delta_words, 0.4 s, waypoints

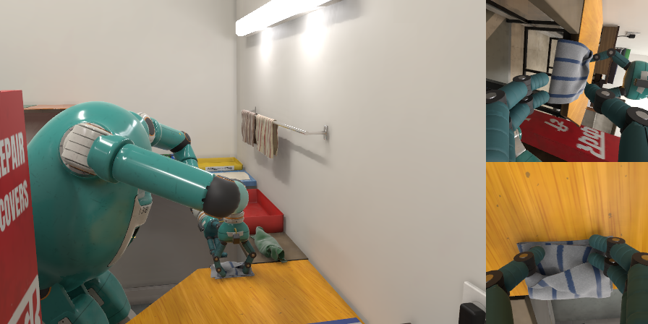R -28 555 1285, 0 100 -3, -99 -1 -17, 50, tips 0 -34 145, 12 33 147, -12 32 147. L -70 554 1462, 38 34 -86, 15 -94 -31, 40, tips 0 29 146, 12 -29 147, -12 -28 147. Base. Camera 1276, 0 18 98, 100 0 0

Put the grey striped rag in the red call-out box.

R left 2 open 1t500500500i500500500m500501500 L close 1t500500500i500500500m500500500 B500500500
